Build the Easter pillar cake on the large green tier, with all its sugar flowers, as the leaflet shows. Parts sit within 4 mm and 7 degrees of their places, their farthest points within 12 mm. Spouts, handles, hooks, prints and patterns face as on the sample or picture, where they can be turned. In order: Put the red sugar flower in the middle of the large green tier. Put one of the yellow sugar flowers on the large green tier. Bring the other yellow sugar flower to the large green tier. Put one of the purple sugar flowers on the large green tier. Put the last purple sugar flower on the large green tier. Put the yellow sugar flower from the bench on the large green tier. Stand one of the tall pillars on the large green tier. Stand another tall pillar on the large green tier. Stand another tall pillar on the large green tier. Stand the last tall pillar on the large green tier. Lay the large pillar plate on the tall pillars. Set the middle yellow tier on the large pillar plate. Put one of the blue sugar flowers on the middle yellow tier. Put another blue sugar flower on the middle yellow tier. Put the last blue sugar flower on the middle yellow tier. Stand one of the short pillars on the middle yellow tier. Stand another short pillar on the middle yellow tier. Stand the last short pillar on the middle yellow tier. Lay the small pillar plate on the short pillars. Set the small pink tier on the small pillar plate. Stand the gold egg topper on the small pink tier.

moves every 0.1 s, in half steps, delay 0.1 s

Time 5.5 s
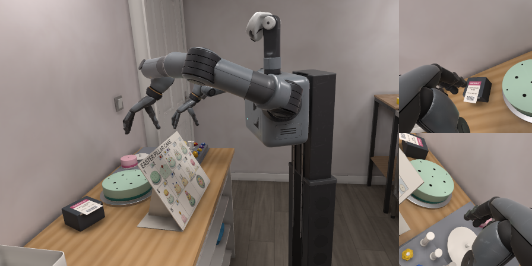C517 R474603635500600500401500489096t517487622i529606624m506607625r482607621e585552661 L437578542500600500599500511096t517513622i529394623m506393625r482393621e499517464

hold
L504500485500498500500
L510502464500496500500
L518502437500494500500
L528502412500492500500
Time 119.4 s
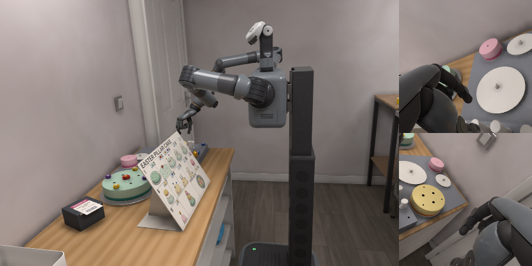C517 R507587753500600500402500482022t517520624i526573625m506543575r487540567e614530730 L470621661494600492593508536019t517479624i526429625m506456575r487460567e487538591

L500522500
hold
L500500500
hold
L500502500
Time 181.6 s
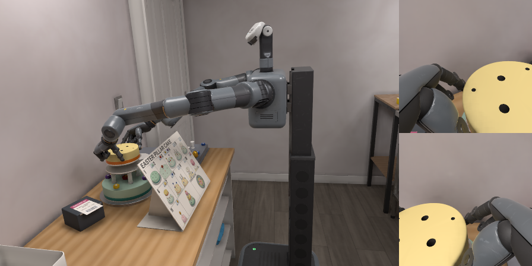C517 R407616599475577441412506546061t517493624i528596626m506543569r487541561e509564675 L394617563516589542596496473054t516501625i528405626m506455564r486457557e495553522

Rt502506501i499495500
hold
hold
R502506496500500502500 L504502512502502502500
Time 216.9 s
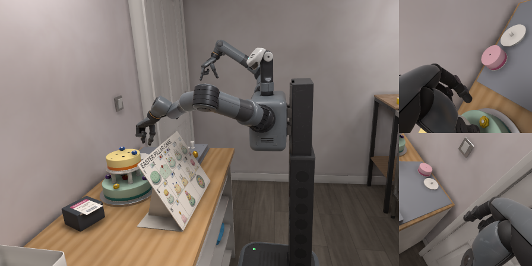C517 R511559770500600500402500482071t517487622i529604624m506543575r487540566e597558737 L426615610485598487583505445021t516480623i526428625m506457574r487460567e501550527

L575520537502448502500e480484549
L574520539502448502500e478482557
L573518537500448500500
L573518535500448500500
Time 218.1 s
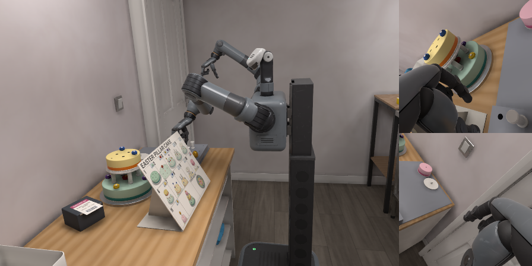C517 R511559770500600500402500482071t517487622i529604624m506543575r487540566e597558737 L467627629504598480584507553021t516480623i526428625m506457574r487460567e491545569

L543558520500496500500
L535568515
L522562509
L508550504
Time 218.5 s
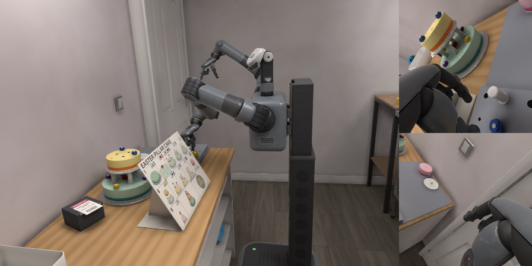C517 R511559770500600500402500482071t517487622i529604624m506543575r487540566e597558737 L476639633506598480581507558021t516480623i526428625m506457574r487460567e489551578

L502528500
hold
hold
hold
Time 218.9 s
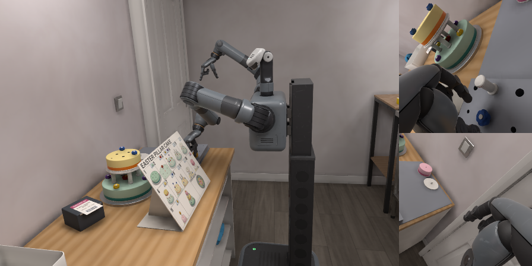C517 R511559770500600500402500482071t517487622i529604624m506543575r487540566e597558737 L477646634506598480581507558021t516480623i526428625m506457574r487460567e488554581

L498514496
L498528492
L500534494
L500532496t501497500i500502500e498510510
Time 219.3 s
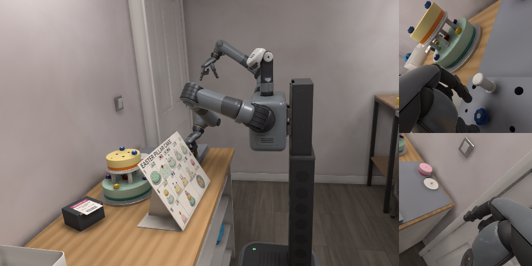C517 R511559770500600500402500482071t517487622i529604624m506543575r487540566e597558737 L477649633506598480581507558021t516480623i526428625m506457574r487460567e487556581

L500526498t500492500i499508500
L500518498t501488500i499511500
L500510500t500489500i499511500
Lt501497499i500503499r500500499
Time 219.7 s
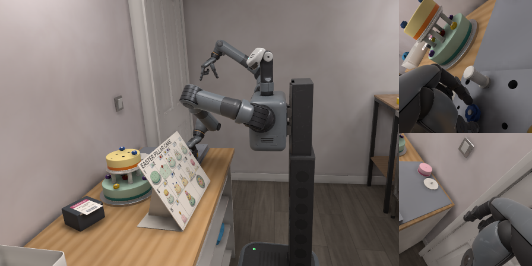C517 R511559770500600500402500482071t517487622i529604624m506543575r487540566e597558737 L477655633506598480581507558011t517473624i525434625m506457574r487460567e487558583

Lt501492498i499508497m500500498r500500497
Lt503487495i499513494m500500497
Lt502486496r500500497
Lt503484496i499515495m500500497r500500497
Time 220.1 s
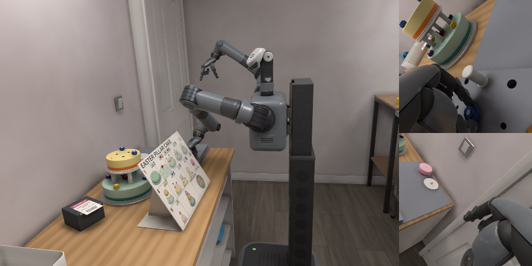C517 R511559770500600500402500482071t517487622i529604624m506543575r487540566e597558737 L477655633506598480581507558009t516472623i525436625m506456573r487460564e487559583

L500496500m500500497r500500497
L500478500m500500497r500500497
L500458500m500500497r500500497
L502438498
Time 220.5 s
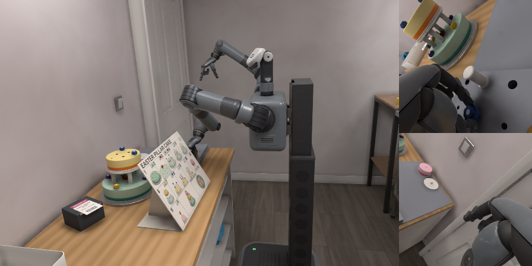C517 R511559770500600500402500482071t517487622i529604624m506543575r487540566e597558737 L477653633506598480581507558008t515471623i525436624m506456569r487460561e487558582

L500420498m500500497r500499497
L500398500
L498384498m500500497e529436471
L490380492e543422472
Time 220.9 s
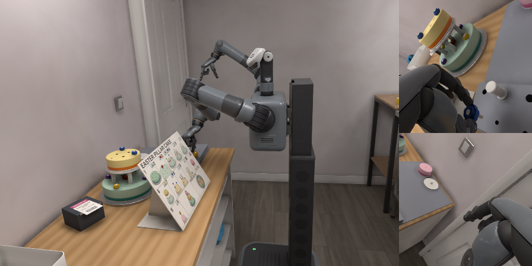C517 R511559770500600499402500482071t517487622i529604624m506543575r487540566e597558737 L477633633506598481581507558008t515471623i525436624m506456566r487459557e491545575

L479382485t504485496m500499498r500499499e542432464
L457396470e528458449
L434416453500498500500
L414446438500496500500
